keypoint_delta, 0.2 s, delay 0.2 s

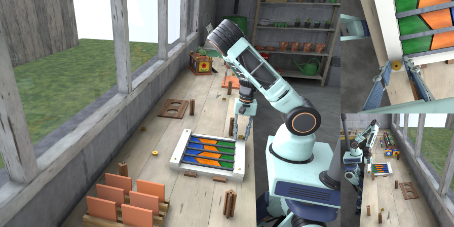R 348 643 1102, -1 100 -1, -98 -1 18, 37. Base. Camera 708, 0 43 90, 100 -1 0

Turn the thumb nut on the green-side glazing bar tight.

R501500501489500550511499447 B500500500
